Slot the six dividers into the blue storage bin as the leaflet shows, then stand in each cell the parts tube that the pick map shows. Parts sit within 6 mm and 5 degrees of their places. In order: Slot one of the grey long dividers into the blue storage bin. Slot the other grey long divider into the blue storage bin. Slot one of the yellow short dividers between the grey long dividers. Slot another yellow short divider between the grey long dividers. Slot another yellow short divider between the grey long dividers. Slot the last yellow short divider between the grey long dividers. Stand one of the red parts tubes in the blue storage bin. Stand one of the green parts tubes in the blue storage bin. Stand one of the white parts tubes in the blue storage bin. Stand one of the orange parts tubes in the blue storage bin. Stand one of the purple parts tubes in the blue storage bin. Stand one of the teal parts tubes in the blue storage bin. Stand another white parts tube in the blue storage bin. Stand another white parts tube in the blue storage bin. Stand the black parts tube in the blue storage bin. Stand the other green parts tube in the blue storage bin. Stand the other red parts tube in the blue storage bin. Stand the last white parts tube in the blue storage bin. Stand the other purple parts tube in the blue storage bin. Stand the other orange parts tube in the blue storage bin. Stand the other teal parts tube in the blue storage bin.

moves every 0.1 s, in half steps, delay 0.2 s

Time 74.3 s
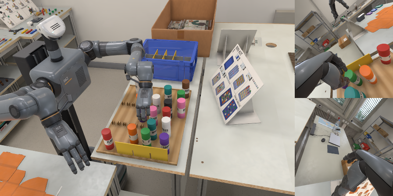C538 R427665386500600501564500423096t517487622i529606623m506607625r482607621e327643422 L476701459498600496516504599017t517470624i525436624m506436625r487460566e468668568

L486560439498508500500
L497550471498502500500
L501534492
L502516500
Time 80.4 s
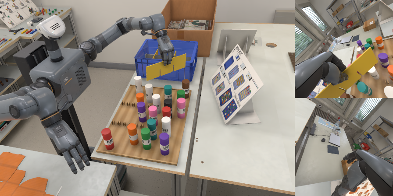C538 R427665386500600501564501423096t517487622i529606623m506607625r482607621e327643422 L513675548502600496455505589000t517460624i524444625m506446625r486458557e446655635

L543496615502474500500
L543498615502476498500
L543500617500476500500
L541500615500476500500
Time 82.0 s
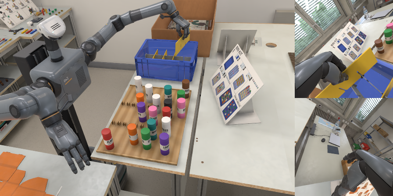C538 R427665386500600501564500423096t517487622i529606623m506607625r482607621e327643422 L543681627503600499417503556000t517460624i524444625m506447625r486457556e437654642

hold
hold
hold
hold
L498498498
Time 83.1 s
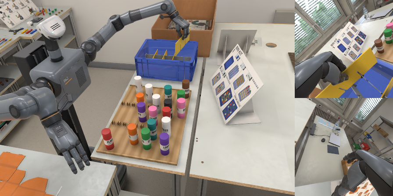C538 R427665386500600501564500423096t517487622i529606623m506607625r482607621e327643422 L543681626503600499417503556000t517460624i524444625m506447625r486457556e436654643

L498542502501516496500
L500542500500502498500m500517489
L500542500500486500500
L500540498500472500500
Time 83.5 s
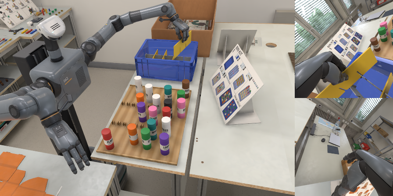C538 R427665386500600501564500423096t517487622i529606623m506607625r482607621e327643422 L543689627506600499423505563000t517460624i524444625m506447625r486457556e435655644

L500540498500466500500
L500542498500468500500
L500546498500476500500
L500548500500486500500
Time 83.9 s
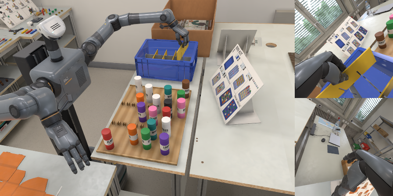C538 R427665386500600501564500423096t517487622i529606623m506607625r482607621e328643422 L543698626506600500412505547000t517460624i524444625m506447624r486457556e430653646

L502544500
L500540500
L500544498500500498500
L498554500
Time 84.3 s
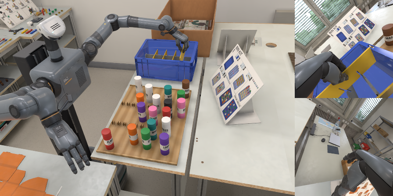C538 R427665386500600501564500423096t517487622i529606623m506607625r482607621e327643422 L543708626506600500408505539000t517460624i524444625m506447624r486457556e430654647

L498566500
L500572500
L500558500
L500540500
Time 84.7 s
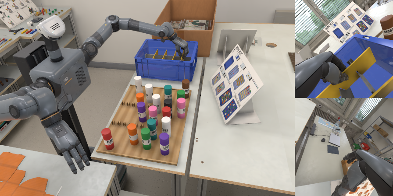C538 R427665386500600501564500423096t517487622i529606623m506607625r482607621e327643422 L542721626506600500408506539000t517460624i524444625m506447624r486457556e431657647

L500518500
hold
L500500500
hold
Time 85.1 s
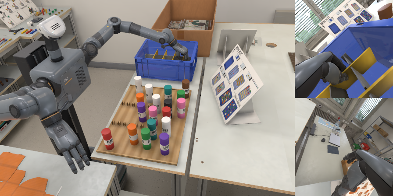C538 R427665386500600501564500423096t517487622i529606623m506607625r482607621e327643422 L542728626506600500408506539000t517460624i524445625m506447624r486457556e432659647

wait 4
L500502500
hold
hold
Lt501487495i499507497m500509495
R500500500 Lt500501500i500501500m500501500
Li500499500m500499500
Lt500501500i500498500m500498500
Lt500501500i500498500m500498500
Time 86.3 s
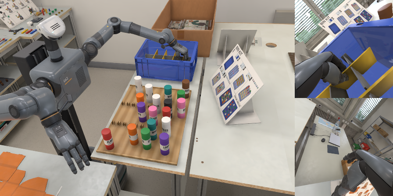C538 R427665386500600501564500423096t517487622i529606623m506607625r482607621e327643422 L543728626507600500408506539001t517462624i524444625m506446625r486457556e432659647

Lt500502500i500497500m500497500
Lt500509499i501492500m500492500r500501504
Lt500513499i501487500m500487500r500503506
Lt500516500i501485500m500485500r500503507
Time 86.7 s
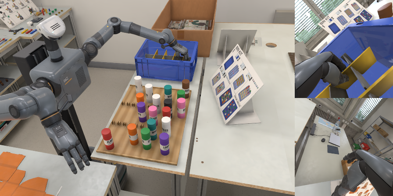C538 R427665386500600501564500423096t517487622i529606623m506607625r482607621e327643422 L542729626506600500408506539009t517465624i525439625m506442625r486457557e432659647

Lt500517500i502483500m500483500r500501506
Lt500514500i501487500m500486500r500500504
Li501494500r500500503
Lt500504500
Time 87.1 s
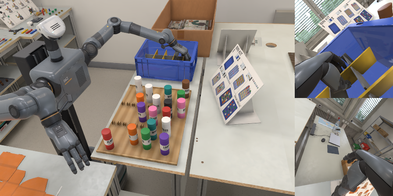C538 R427665386500600501564500423096t517487622i529606623m506607625r482607621e327643422 L542729626506600500408506539048t517485624i527420625m506421625r487460565e432659647

Lr500500501
hold
hold
L500486500
L500464500
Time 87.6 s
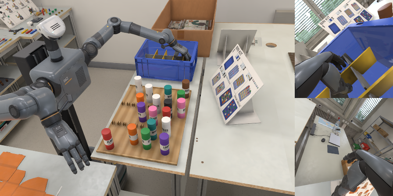C538 R427665386500600501564500423096t517487622i529606623m506607625r482607621e327643422 L542729626506600500408506539055t516489624i527418625m506418625r487460567e432659647

L498434498
L495406493
L491394468500504500500
L481404434502506500500
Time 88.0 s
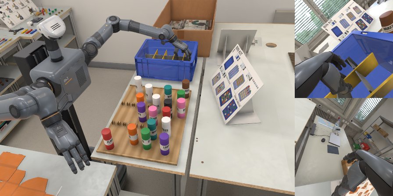C538 R427665386500600501564500423096t517487622i529606623m506607625r482607621e327643422 L543718625507600500408506539055t516489624i527418625m506418625r487460567e431657647

L474428402504508499500
L471456383507510497500
L469478375507512497500
L467494373507514497500
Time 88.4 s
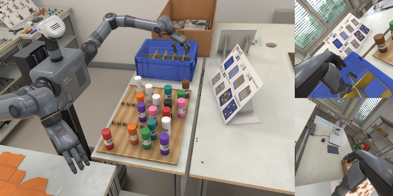C538 R427665386500600501564500423096t517487622i529606623m506607625r482607621e327643422 L537699606508600503410506544055t516489624i527418625m506418625r487460567e428651647

L467502373507514495500e526508488
L465506370507514495500e533518487
L462506370507516495500e542526483
L459512373507516495500e546530478
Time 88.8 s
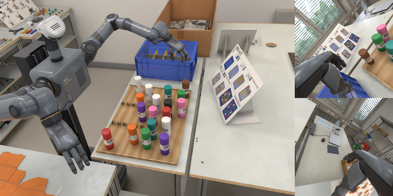C538 R427665386500600501564500423096t517487622i529606623m506607625r482607621e327643422 L530698578513599508416507553055t516489624i527418625m506418625r487460567e433654645

L459508375507516493500e554532467
L455510374507516493500e557534461
L450508376507518493500
L446508377507518493500
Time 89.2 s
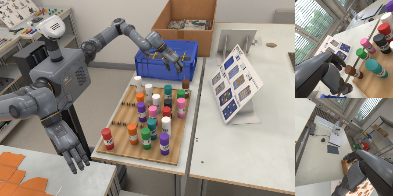C538 R427665386500600501564500423096t517487622i529606623m506607625r482607621e327643422 L520700551519598511423507563055t516489624i527418625m506418625r487460567e444661638

L442510378507518493500
L439510382508518491500
L433510383508518491500e552524422
L428510388508518491500e546514419
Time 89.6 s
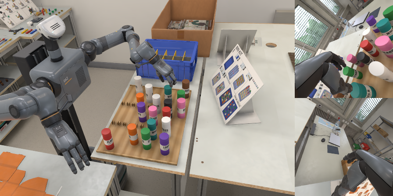C538 R427665386500600501564500423096t517487622i529606623m506607625r482607621e327643422 L510701528525596513431508572055t516489624i527418625m506418625r487460567e454667628

L421508391508520489500
L416508396508520489500
L411510402506520489500
L406512407506522487500e520508406
